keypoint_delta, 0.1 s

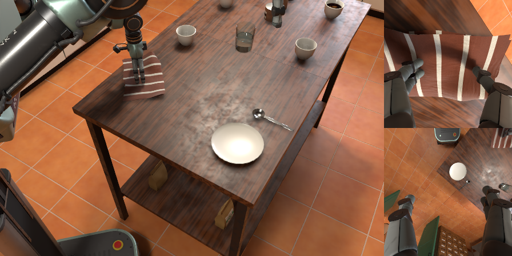R 133 359 637, 0 100 0, -21 0 98, 126, tips 0 -75 146, 12 74 147, -12 74 147. L -222 934 1106, 0 100 0, -16 0 99, 95, tips 0 57 145, 12 -55 146, -12 -55 146. Camera 951, -1 76 65, 100 1 0

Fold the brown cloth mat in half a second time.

R501500500 L499503496493500494511500507t500499500i500499500m500499500
